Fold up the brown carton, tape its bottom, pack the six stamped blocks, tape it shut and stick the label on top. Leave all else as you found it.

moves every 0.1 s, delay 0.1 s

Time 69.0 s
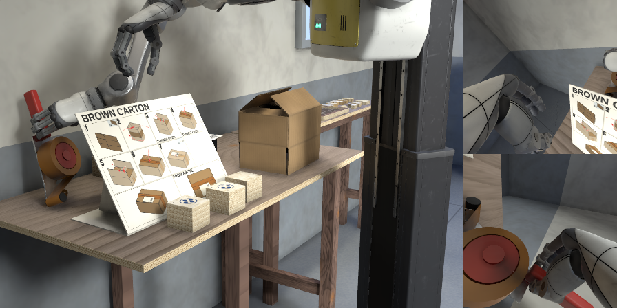C513 R380567622417545534462499408016t516533634i524566635m507565635r488563632e457481685 L452522572498600499587502550039t514477634i524422636m507421635r489421631e516476505

R495477501505489514500t500530488e500497503
R494468501504490514500t500530489e500493506
R495461501504490514500t500530489e500488508
R496453502503491513500t500530489e500480509
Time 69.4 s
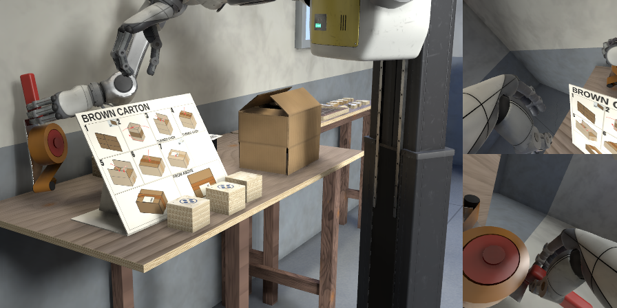C513 R376556622406524523476499403016t516533634i525566635m507565635r488563632e458479688 L452523572498600499587502550039t514477634i524422636m507421635r489421631e516476505

R498448502502492510500t500530488e502475514
R502446503502495507500t500530488e505478522
R506444504501497504500t500530488i499486495
R510444505t500530488
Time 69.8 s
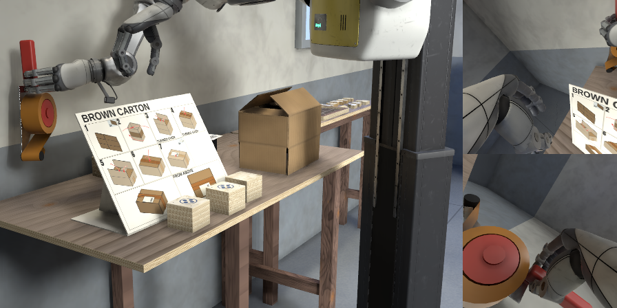C513 R376535623401510514486500401016t516533634i525565635m507565635r488563632e459469696 L452523572498600499587502550039t514477634i524422636m507421635r489421631e516476505

R513443505t500530488r500494498e510465519
R519447508t500530488e512466519
R526452512t500530488i497487495
R532459517t500530488
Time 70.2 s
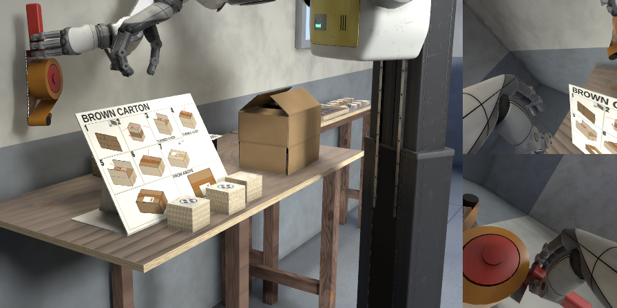C513 R382513626401510513487500401016t516533634i526565635m507565635r488563632e464455706 L452523572498600499587502550039t514477634i524422636m507421635r489421631e516476505

R536463520t500530488
R539466521t499529489i498485495r501494498e525480530
R540466521t499529489e527481529
R535470518t499529489e526486527
